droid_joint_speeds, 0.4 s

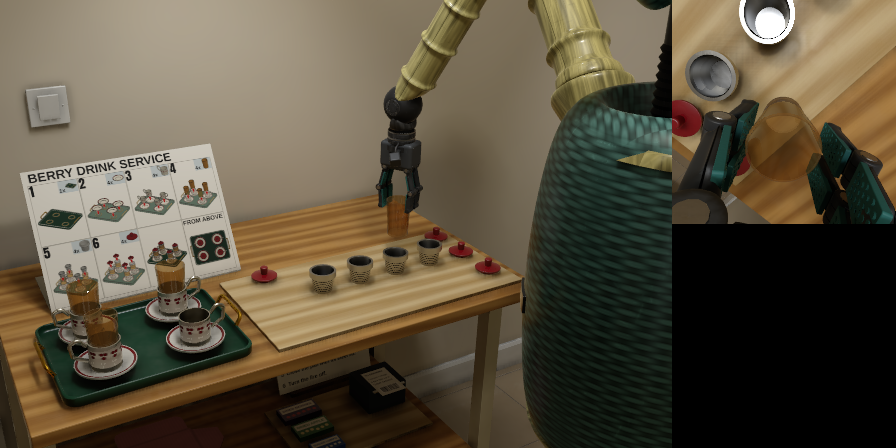R joints 162 38 -41 113 -28 -30 -97, 457 -707 137, 1 0 -100, 94 -35 1, 56. Torso joints 634. Base. Camera 269 997 809, 18 -90 -39, -98 -19 0

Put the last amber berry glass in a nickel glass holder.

[-0.13, -0.25, 0.33, 0.13, 0.12, 0.00, 0.26, 0.55, 0.000, 0.000, 0.000, 0.000]
